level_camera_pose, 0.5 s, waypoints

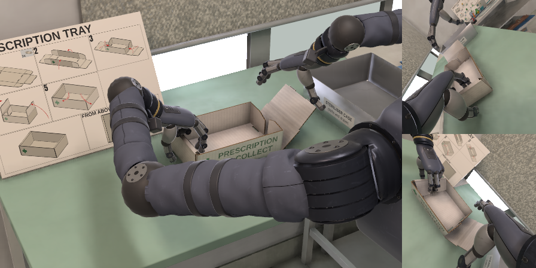R 192 749 1314, -6 100 2, -75 -6 65, 96, tips 15 -36 106, 21 129 107, 4 130 108, -12 131 104, -31 125 83. L -46 844 1243, 10 99 9, -89 13 -44, 53, tips 15 -14 124, 24 -82 125, 6 -82 125, -10 -39 63, -21 -38 58. Base. Camera 882, -1 54 84, 100 1 0
R548687578494600502425494565096t500500500i500500500m500500500r500500500l500500500 L488711561510599509411513456053t500500500i500500500m500500500r500500500l500500500 B500500500

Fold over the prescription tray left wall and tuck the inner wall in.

R553686578496600503419495559096i500500501l500499501 L489709561507600504411508456048t500499500i500504500m500504500r500498511l500499501
